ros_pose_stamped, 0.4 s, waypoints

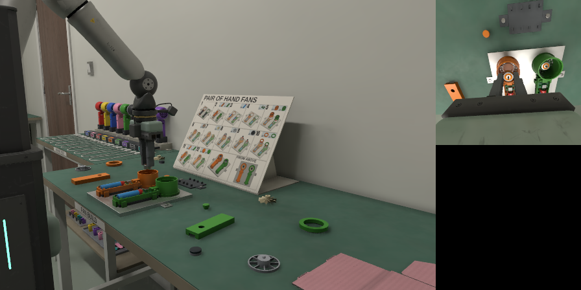R 42 -399 81, 0 0 -100, -100 1 0, 22. Base. Camera -834 82 304, 75 -64 -18, -65 -76 -1
pose: {position: {x: 0.0422, y: -0.3987, z: 0.0811}, orientation: {x: 0.705, y: -0.709, z: 0.000, w: 0.002}}
gripper: {position: 0.0218}
base: {forward: 0.0000, left: 0.0000, turn_left: 0.000}

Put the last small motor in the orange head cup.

pose: {position: {x: 0.0427, y: -0.3982, z: 0.0692}, orientation: {x: 0.705, y: -0.709, z: 0.000, w: 0.002}}
gripper: {position: 0.0002}
base: {forward: -0.0002, left: 0.0000, turn_left: 0.000}
